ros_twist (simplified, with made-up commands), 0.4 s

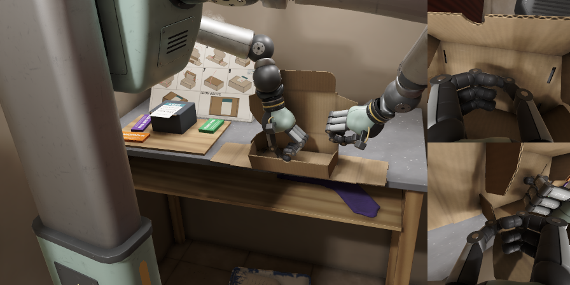R 495 -296 69, 26 65 -71, -35 75 56, 0, tips 0 5 142, 23 11 109, 0 11 108, -23 11 108. L 440 -170 16, -7 -26 -96, -14 96 -25, 0, tips 0 -2 142, 23 -11 108, 0 -12 108, -23 -11 108. Base. Camera -510 -555 594, 75 49 -45, 51 -86 -9

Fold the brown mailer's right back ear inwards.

right_twist: {linear: {x: -0.006, y: -0.004, z: -0.015}, angular: {x: 0.00, y: 0.00, z: 0.00}}
right_gripper: {position: 0.001}
right_thumb: {thumb_x: 0.000, thumb_y: -0.008, thumb_z: 0.005}
right_index: {index_x: 0.000, index_y: 0.000, index_z: 0.000}
right_middle: {middle_x: 0.000, middle_y: 0.000, middle_z: 0.000}
right_ring: {ring_x: 0.000, ring_y: 0.000, ring_z: 0.000}
left_twist: {linear: {x: 0.005, y: 0.001, z: 0.001}, angular: {x: 0.01, y: 0.28, z: -0.01}}
left_gripper: {position: 0.023}
left_thumb: {thumb_x: 0.000, thumb_y: 0.000, thumb_z: 0.003}
left_index: {index_x: 0.000, index_y: 0.000, index_z: 0.000}
left_middle: {middle_x: 0.000, middle_y: 0.000, middle_z: 0.000}
left_ring: {ring_x: 0.000, ring_y: 0.000, ring_z: 0.000}
cmd_vel: {linear: {x: 0.000, y: 0.000}, angular: {z: 0.000}}
